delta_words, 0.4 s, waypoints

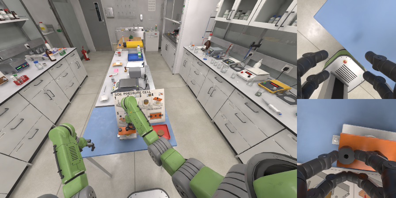R -117 674 420, 0 100 0, -95 0 -30, 19, tips 18 -17 145, 18 17 146, -18 5 141, -18 -4 142. L -409 693 234, 0 100 0, 62 0 79, 57, tips 18 36 146, 18 -37 146, -18 -36 146, -18 36 146. Base. Camera 768, 0 68 73, 100 0 0

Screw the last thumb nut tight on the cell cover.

R right 15 up 1 near 2 cw 53 close 15t501535478i500451463m500464472r500537471 L right 0 tipaway 0 open 1t500500500i500499500m500500500r500501500 B500500500
